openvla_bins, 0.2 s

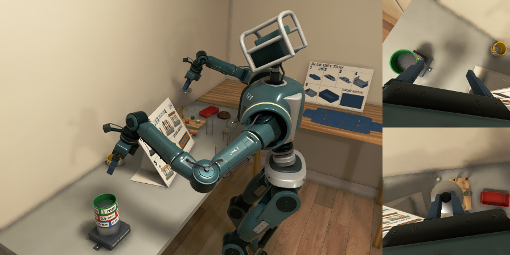R -32 -239 1829, -43 70 57, 39 -43 82, 23. L -279 131 1170, -45 74 50, 22 -45 86, 104. Base. Camera 898, 0 -89 -46

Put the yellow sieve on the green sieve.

130 141 91 128 112 120 27 128 128 128 128 128 128 241 128 128 128
